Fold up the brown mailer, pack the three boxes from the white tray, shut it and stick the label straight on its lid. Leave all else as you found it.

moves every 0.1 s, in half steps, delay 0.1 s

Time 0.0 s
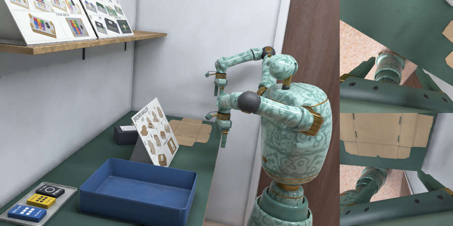C516 R585617768500600501489499599110e654539768 L575648648500600500489500599110e585576579

hold
R503496500 L502496499
R503486500e504492505 L502486499e506484500
R503472500e505480509 L503472500e511468504
R503462500e504470510 L504460502e515458505
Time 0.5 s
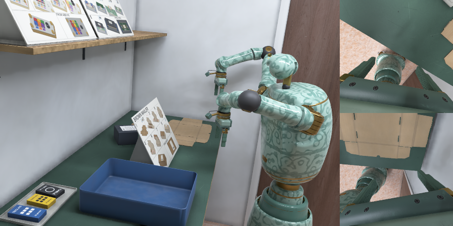C516 R585614768500600501489499599110e655539768 L575646648500600500489500599110e586574579

R503454500e505464509 L503454500e517454504
R502450499e507460505 L500450500500500503500e517450504
R502454499500500503500e505462506 L500454500e515454502
R502456499e504462507 L502456499500500500500e514456504
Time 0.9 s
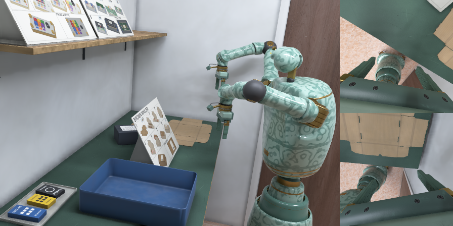C516 R586604768500600501489499599110e656531770 L575635649498600500489500599110e590564580

R500456500500500500500e501462507 L502458499e514456504
R500458500e500462506 L500458500e514458504
R500462500e500464506 L500462500e511462504
R500460500e501464507 L500462500e511460504
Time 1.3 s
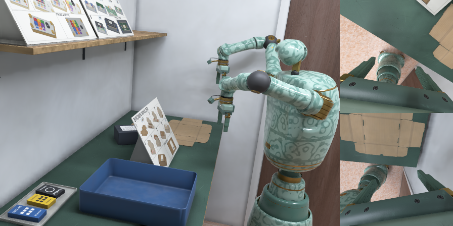C516 R586595768500600501489499599110e656523771 L575626649499600500489500599110e593554581

R502460499e501462504 L500460500e511458504
R502460499e501462504 L500458500e511458504
R500460500e500464506 L502460499e511460504
R500458500e500464506 L502460499e510460502
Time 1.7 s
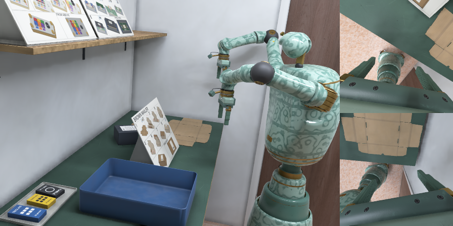C516 R586586768500600501489499599110e656514772 L575617649499600500489500599110e595545582

R500460500e500462506 L500462500e510460502
R500460500e498462504 L500460500e510458505
R500462500e498464504 L502460499e508460503
R500466500e498466507 L500466500e508464503
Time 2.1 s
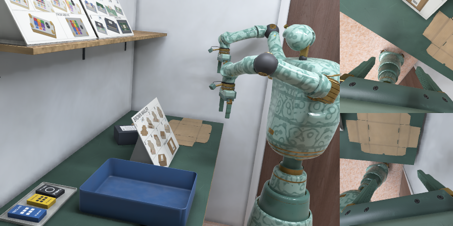C516 R585577768500600501490499599110e656506773 L575608649499600500489500599110e597536583

R500474500e495470510 L500476500e504470505
R500486500500500500500e495484507 L500488500e503484503
Re497498503 L500496500502500499500e501496502
hold
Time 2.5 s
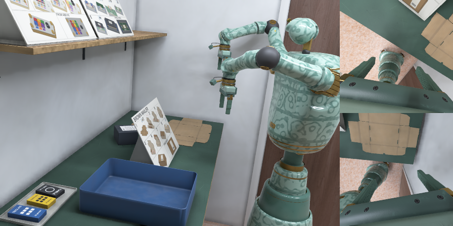C516 R586573768500600501489499599110e655500775 L575604649499600500489500599110e599530583

R499496498500500500500 L499496498500500500500
hold
R503498500
L503500500
